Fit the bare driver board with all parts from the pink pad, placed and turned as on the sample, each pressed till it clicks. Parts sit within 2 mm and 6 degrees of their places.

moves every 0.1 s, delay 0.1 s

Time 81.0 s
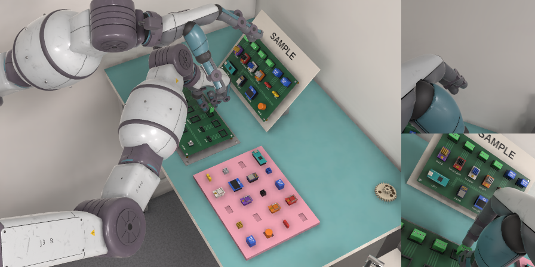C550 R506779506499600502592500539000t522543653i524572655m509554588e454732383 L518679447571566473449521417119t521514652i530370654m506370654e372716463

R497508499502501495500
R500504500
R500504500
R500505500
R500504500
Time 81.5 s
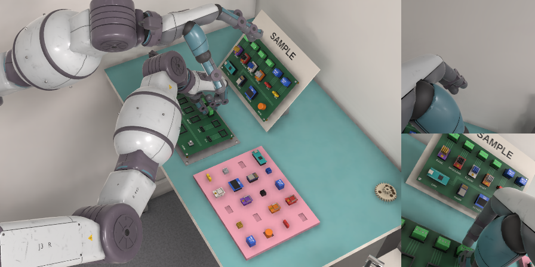C550 R506783506505600504593494537000t522543653i524572655m509554588e453735381 L518679447571566473449521417119t521514652i530370654m506370654e372716463

R500502500
hold
hold
Rt501503499i500497499m500500499
Rt500501500i500499500
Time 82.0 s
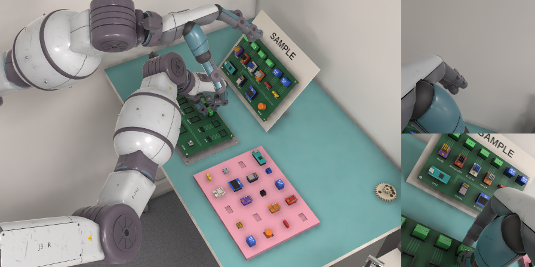C550 R506784506505600504593494537000t522543653i524572655m509554588e453735381 L518679447571566473449521417119t521514652i530370654m506370654e372716463

Rt500499500i500501500m500500501
Rm500500501
Rt500499500i500501500
Rt500499500i500501500
Rt500497500i500503500
hold
Rm500500502
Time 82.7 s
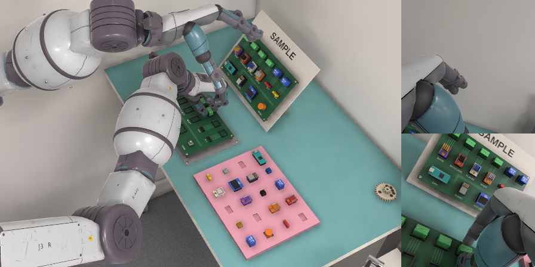C550 R506784506505600504593494537004t521540653i524575655m509554588e453735381 L518679447571566473449521417119t521514652i530370654m506370654e372716463

Ri499501500m500500503
R500499500m500500503
R500495500m500500502
R499490500500500501500m500500502
R495490497500500503500
R492493494500499505500
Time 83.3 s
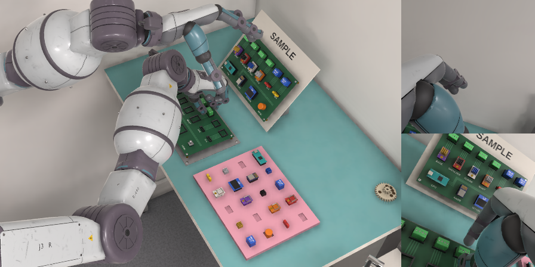C550 R505781506504600504593495537006t521539653i523577655m509554593e453735381 L518679447571566473449521417119t521514652i530370654m506370654e372716463

R492498494500499506500
R494499496500500504500
R497502498500500502500
R499505500
R500510500
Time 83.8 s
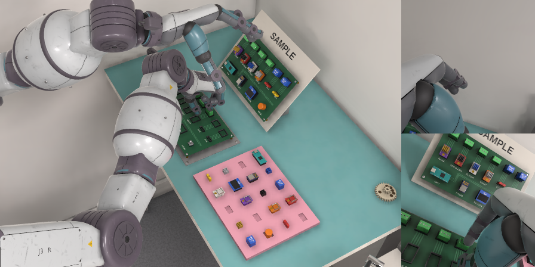C550 R502780503497600505592501538006t521539653i524576655m509554593e453737379 L518679447571566473449521417119t521514652i530370654m506370654e372716463

R499516500
R499516499499500501500i500501500
Ri500502500
R499516500
R499514500
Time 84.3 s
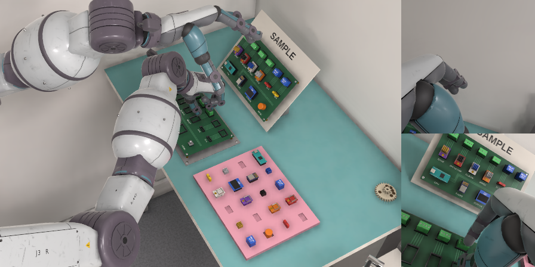C550 R502781503498600506592499538005t521539653i524576654m509554593e452737379 L517680446571566473449521417119t521514652i530370654m506370654e372716463

R498505499e504498500
R499497499i500503501
R500495500i500501501
hold
Ri500499500
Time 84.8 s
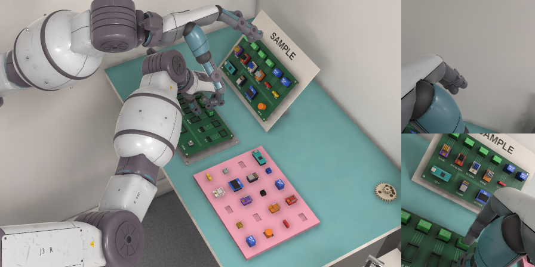C550 R502780503497600504592501538007t521539653i524578655m509554593e454737378 L518680447571566473449521417119t521514652i530370654m506370654e372716463

hold
hold
Ri500499500
R501502500
R501502500
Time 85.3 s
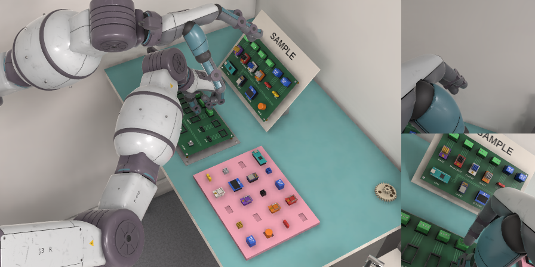C550 R502779503497600504592501538006t521539653i524577655m509554593e454736379 L518679447571566473449521417119t521514652i530370654m506370654e372716463

hold
hold
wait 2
R501499495t500499500i500501500
R503496489
R506495479
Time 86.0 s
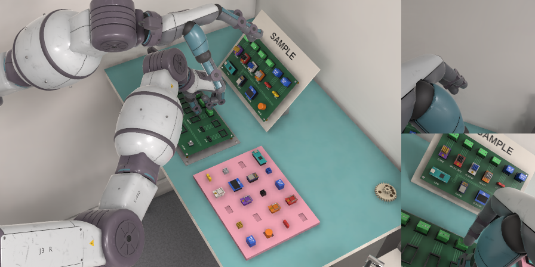C550 R502779503497600504592501538006t521539653i524577655m509554593e454736378 L518679447571566473449521417119t521514652i530370654m506370654e372716463

R508497470
R511500458499500500500
R514500451
R515500448
R515499447499500500500e514506451
